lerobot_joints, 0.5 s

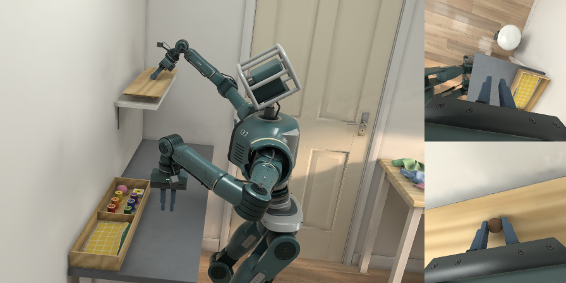R joints 120 68 -82 64 -95 87 -1, 536 -558 1262, 64 -3 -77, -6 -100 0, 29. L joints 102 78 -84 115 -80 105 -51, 369 365 1064, 0 1 -100, 100 1 0, 17. Torso joints 398. Base. Camera 290 1533 1752, -3 -93 -36, -100 0 9
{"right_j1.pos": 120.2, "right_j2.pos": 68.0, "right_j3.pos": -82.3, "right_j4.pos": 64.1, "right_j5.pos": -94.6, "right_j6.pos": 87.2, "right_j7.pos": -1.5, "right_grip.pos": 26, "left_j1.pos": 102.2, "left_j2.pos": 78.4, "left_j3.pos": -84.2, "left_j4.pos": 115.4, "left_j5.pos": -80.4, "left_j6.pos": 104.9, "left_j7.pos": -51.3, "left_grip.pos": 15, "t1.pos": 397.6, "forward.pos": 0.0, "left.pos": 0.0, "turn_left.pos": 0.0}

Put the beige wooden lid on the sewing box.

{"right_j1.pos": 119.4, "right_j2.pos": 68.1, "right_j3.pos": -81.5, "right_j4.pos": 74.7, "right_j5.pos": -95.3, "right_j6.pos": 88.0, "right_j7.pos": 8.9, "right_grip.pos": 0, "left_j1.pos": 102.2, "left_j2.pos": 78.5, "left_j3.pos": -84.2, "left_j4.pos": 115.5, "left_j5.pos": -80.4, "left_j6.pos": 104.8, "left_j7.pos": -51.4, "left_grip.pos": 15, "t1.pos": 397.7, "forward.pos": 0.0, "left.pos": 0.0, "turn_left.pos": 0.0}
